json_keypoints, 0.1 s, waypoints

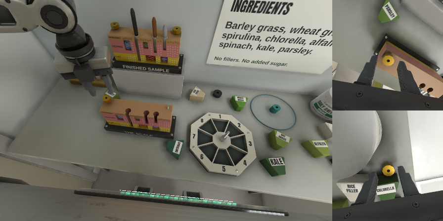R 385 -632 41, 0 0 -100, -5 -100 0, 40. L 369 218 162, 0 0 -100, 27 -96 0, 40. Base. Head 5 57. Camera 110 6 480, 54 5 -84, 9 -100 0
{"right": {"points": [385.5, -632.4, 161.2, 386.7, -602.0, 41.2, 383.6, -662.1, 41.1]}, "left": {"points": [368.6, 217.7, 282.1, 377.1, 189.1, 162.1, 360.7, 246.9, 162.2]}, "base": [0.0, 0.0, 0.000], "head": [0.088, 0.996]}

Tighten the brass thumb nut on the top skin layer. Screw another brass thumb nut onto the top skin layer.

{"right": {"points": [383.7, -634.5, 151.3, 388.2, -604.5, 31.3, 378.6, -663.9, 31.2]}, "left": {"points": [364.9, 213.6, 264.2, 373.0, 184.8, 144.2, 357.4, 242.7, 144.2]}, "base": [-0.1, 0.0, 0.000], "head": [0.079, 0.990]}
